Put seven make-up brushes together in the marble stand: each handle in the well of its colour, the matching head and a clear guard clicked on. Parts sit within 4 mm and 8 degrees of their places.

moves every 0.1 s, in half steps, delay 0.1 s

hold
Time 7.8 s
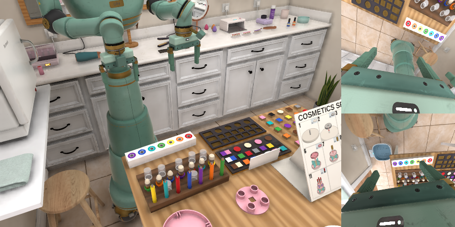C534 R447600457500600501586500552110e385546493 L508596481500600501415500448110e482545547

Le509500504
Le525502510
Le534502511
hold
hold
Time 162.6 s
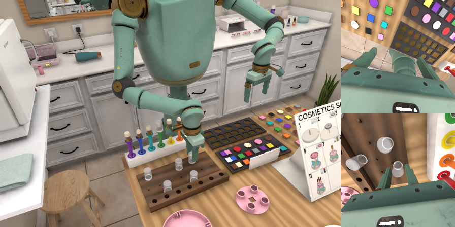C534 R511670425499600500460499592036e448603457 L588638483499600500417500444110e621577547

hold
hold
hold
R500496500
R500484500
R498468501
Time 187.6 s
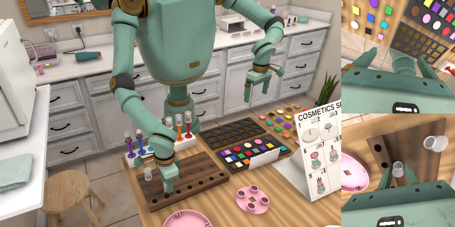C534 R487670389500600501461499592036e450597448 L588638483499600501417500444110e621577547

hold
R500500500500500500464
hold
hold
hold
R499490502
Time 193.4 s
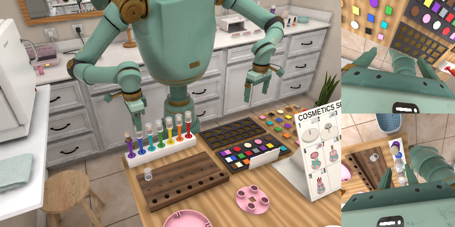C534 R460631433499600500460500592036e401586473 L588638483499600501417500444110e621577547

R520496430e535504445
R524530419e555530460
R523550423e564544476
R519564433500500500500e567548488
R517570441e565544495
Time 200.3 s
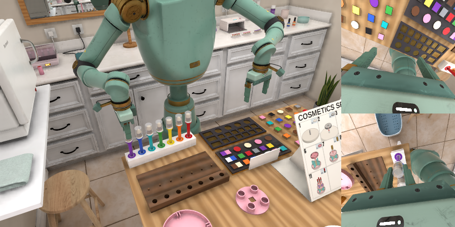C534 R450641429499600500460500592027e403593484 L588638483499600500417500444110e621577547

R498520501
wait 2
R496510501e506508509
R496500501502500499510
R498500501500500500509
R501500502
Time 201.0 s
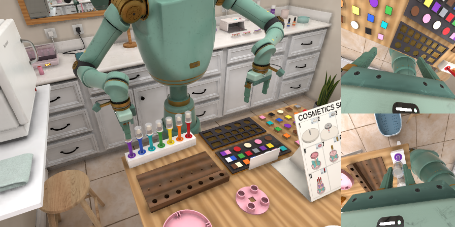C534 R449641429499600500460499592036e404593484 L587638482499600501417500444110e621577547

hold
R501494502
R500484500
R499468498500500500524
R498450501
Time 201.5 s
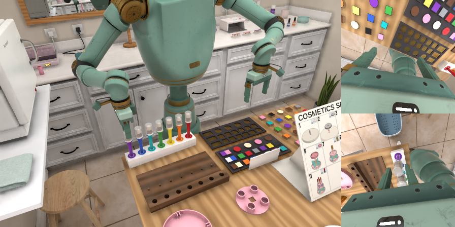C534 R450638429499600500460500592038e402591483 L588638483499600501417500444110e621577547

R498436501e471458469
R493432498e471452469
R488434495e469448471
R479436493e470448475
R475438490e472452483
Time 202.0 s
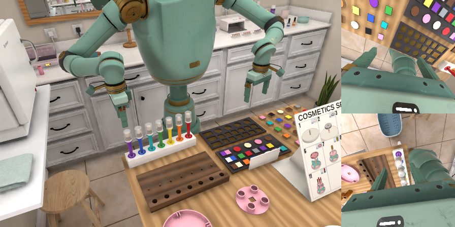C534 R447621429499600500460500592060e394579475 L587638483499600501417500444110e621577547

R467442486e477458492
R463448485e481464497
R465462487e486476502
R470476489
R484488494
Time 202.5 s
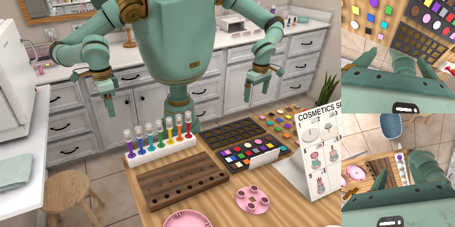C534 R439609425499600500460500591060e390571475 L588638483499600500417500444110e621577547

R493496498
hold
hold
hold
hold
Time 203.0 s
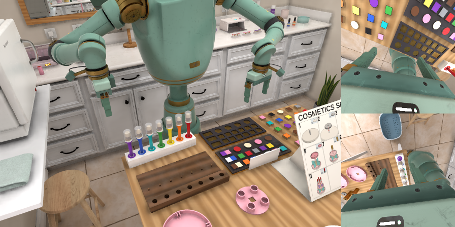C534 R438609425499600500460499591060e389570475 L588638483499600501417500444110e621577547

hold
hold
hold
hold
hold
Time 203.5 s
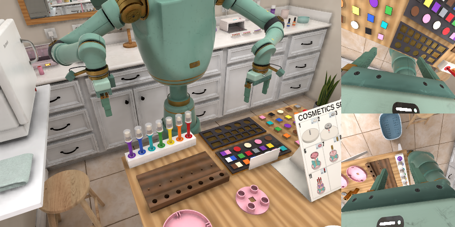C534 R438609425499600500460499591060e389570475 L588638483499600500417500444110e621577547

done
